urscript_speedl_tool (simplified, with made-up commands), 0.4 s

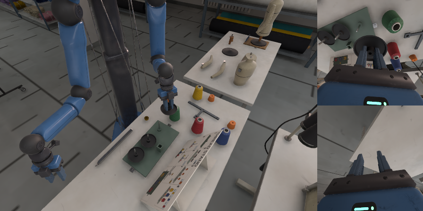R -462 750 256, 4 98 -20, 98 0 17, 40. L 48 678 613, 9 98 -19, 91 -1 42, 23. Base. Camera 884, -1 74 68, 100 1 0

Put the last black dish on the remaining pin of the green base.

right: speedl(in_tool([0.000, 0.000, 0.000, 0.00, 0.00, 0.00]), a=5)
right: rq_move(145)
left: speedl(in_tool([0.039, -0.113, 0.149, 0.02, 0.01, 0.08]), a=5)
left: rq_move(228)
set_base([0.000, 0.000, 0.000])
